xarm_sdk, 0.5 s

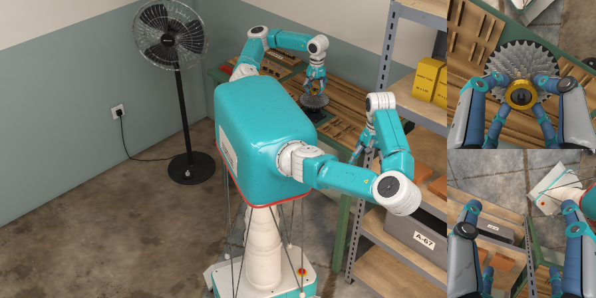R 254 -299 260, 0 0 -100, 0 100 0, 126, tips 0 -73 123, 72 0 123, 0 72 123, -72 0 123. L 375 307 133, 0 0 -100, -100 -9 0, 48, tips 0 31 124, 31 0 123, 0 -31 123, -30 0 123. Base. Camera -471 -1231 1263, 20 74 -64, 95 -31 -7
right.set_servo_cartesian([254.0, -298.6, 260.4, 179.9, -0.1, 180.0])
right.set_gripper_position(850)
right.move_thumb(0.0, -72.6, 123.2)
right.move_index(72.4, 0.0, 123.3)
right.move_middle(0.0, 72.4, 123.3)
right.move_ring(-72.4, 0.0, 123.3)
left.set_servo_cartesian([375.0, 306.6, 133.5, -180.0, 0.0, -84.8])
left.set_gripper_position(325)
left.move_thumb(0.0, 31.1, 123.5)
left.move_index(30.7, 0.0, 123.3)
left.move_middle(0.0, -30.5, 123.5)
left.move_ring(-30.2, 0.0, 123.2)
base.move(0.0, 0.0, 0.0)

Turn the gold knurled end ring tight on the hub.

right.set_servo_cartesian([254.0, -298.5, 260.3, 179.9, -0.1, 180.0])
right.move_index(72.3, 0.0, 123.3)
right.move_ring(-72.3, 0.0, 123.3)
left.set_servo_cartesian([374.7, 306.8, 133.7, -179.9, -0.2, -18.1])
left.set_gripper_position(326)
left.move_thumb(0.0, 30.7, 123.5)
left.move_index(30.4, 0.0, 123.3)
left.move_middle(0.0, -30.3, 123.4)
left.move_ring(-29.7, 0.0, 123.1)
base.move(-0.2, 0.0, 0.0)
